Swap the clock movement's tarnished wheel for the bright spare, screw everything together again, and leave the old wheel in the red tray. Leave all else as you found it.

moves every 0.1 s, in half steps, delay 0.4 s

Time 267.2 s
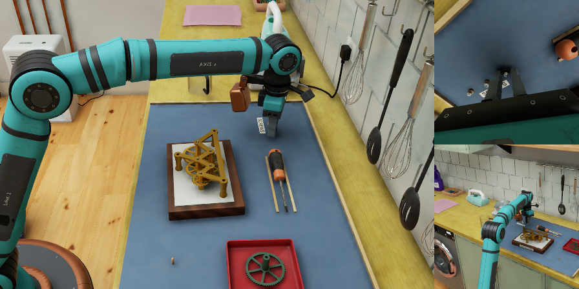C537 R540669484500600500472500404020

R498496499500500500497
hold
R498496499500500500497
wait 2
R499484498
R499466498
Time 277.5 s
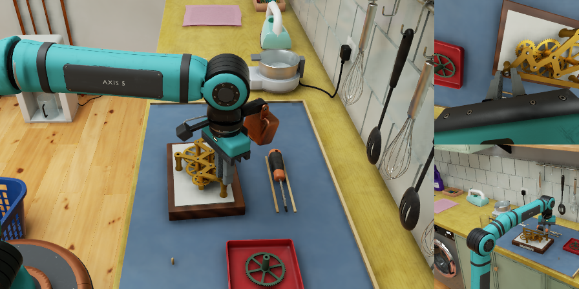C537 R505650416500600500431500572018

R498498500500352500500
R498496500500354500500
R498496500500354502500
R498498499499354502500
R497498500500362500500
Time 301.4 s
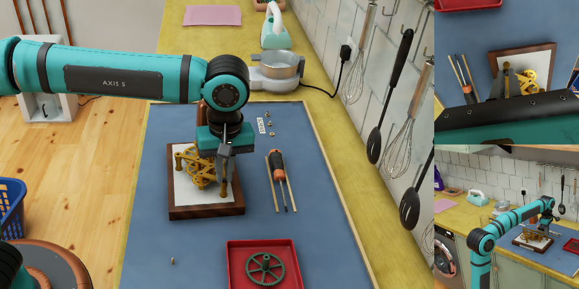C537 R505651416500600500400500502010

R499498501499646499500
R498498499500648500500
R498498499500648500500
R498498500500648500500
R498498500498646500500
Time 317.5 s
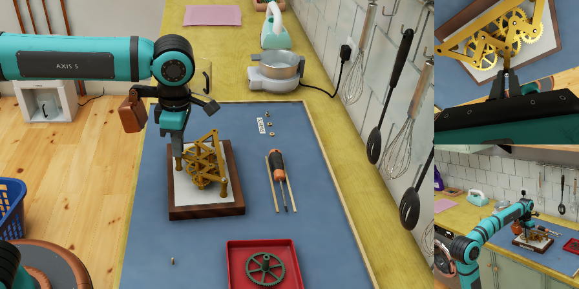C537 R479650438500600500471500404010

R499498502498646499500
R500498500498646499500
R500498500500648500500
R500498500500648500500
R500498500500648498500
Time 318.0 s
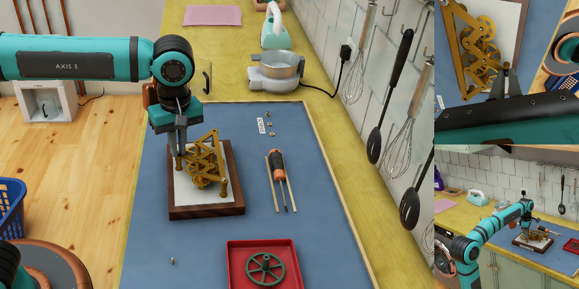C537 R478650438500600500403500476010

R500498500499646498500
R500498500499646498500
R500498500500646497500
R500498500499646497500
R500498500499646497500
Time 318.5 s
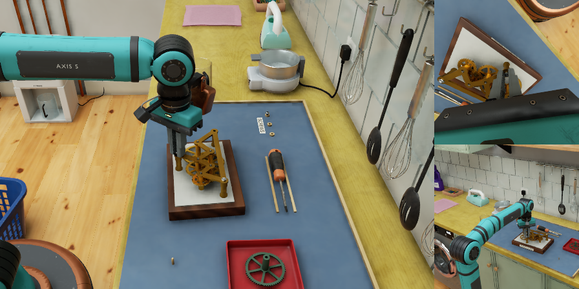C537 R478650438499600500430500572010

R500498500498646498500
R500498500500648500500
R501498498499648498500
R501498497500648500500
R500498497497646500500
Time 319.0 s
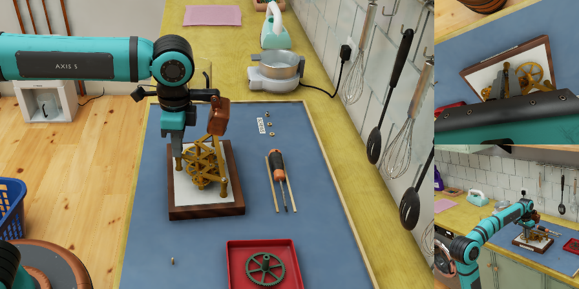C537 R478650438500600500527500596010

R501498498497646500500
R501498498498646499500
R500498498498646500500
R500498498500646500500
R500498498500646500500
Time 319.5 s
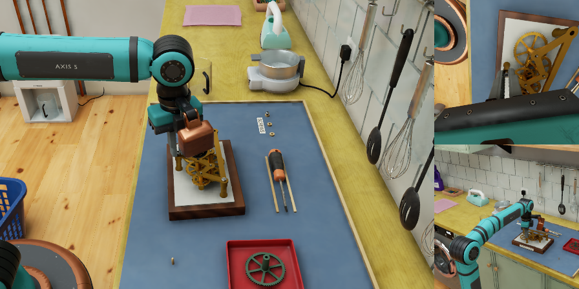C537 R478650438500600501597500525010

R499498498500648500500
R499498498500640500508
R499498499500600500500
R498498499500554500500
hold
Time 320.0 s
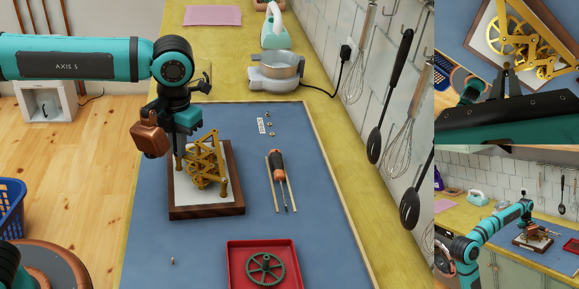C537 R479651438500600501570500429010

R498498499500496500500
R498498499500454500500
R498496499500408500500
R498496499500372500500
R498496499500358500500
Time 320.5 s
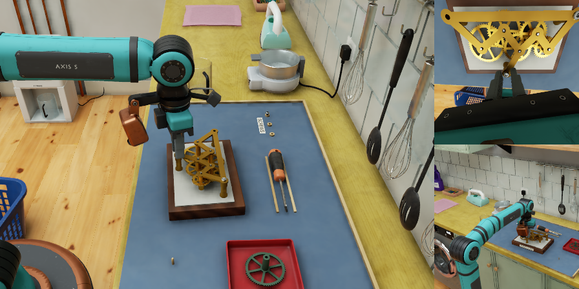C537 R479651438500600500533500406018

R497498500499354499500
R497498500499354498500
R496498500499352498500
R498498500500354500500
R498498500500354500500
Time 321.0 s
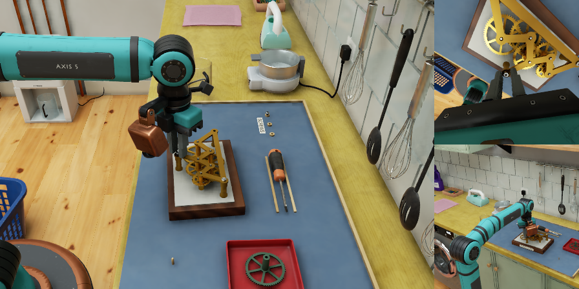C537 R479650438500600500591500458018

R498498500500354500500
R498498499500352500500
R497496500500352500500
R497498500501354499500
R497498499502354499500
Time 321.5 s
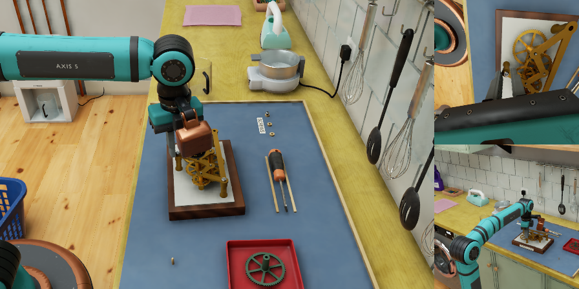C537 R479650438500600500582500558018

R497498499502354499500
R498496500500354500500
R498496500500354500500
R498498499500354500500
R498498499500352500500
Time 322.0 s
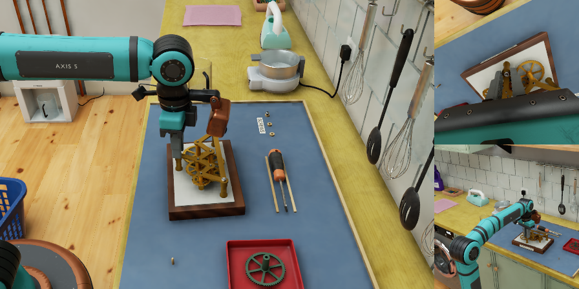C537 R478650438500600500491500600018

R498498499500352500500
R497498500500352500500
R497498499500354500500
R498498500500354500500
R498498500500354500500
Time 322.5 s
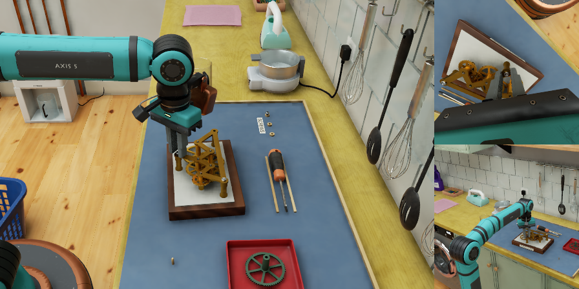C537 R478650438500600500409500542018

R498498500500354502500
R498496499499354502500
R498496499500354500500
R500498500500360500500
R497498499500400500500
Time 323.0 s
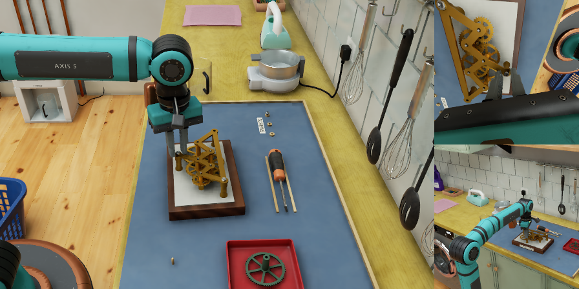C537 R478650438501600500418500443018

R498498501500444500500
hold
hold
hold
hold
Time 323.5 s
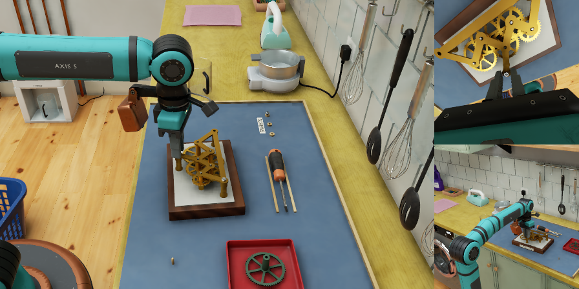C537 R478650438500600500489500401018

R498498500500502500491
hold
hold
hold
R498498498500524500497
R498498498500568500500
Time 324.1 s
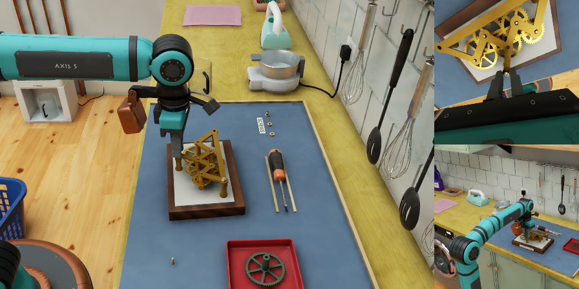C537 R478650438500600500490500400010

R498498498500612500500
R498498498500638500500
R497498499500646500500
R497498499500646500500
R499498499500646500500
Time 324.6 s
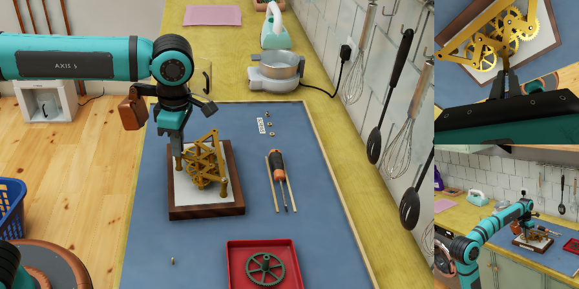C537 R478650438500600500462500408009

R498500499500646500500
R498500499500646500500
R498498500500648500500
R498498500500648500500
R498498499500648500500
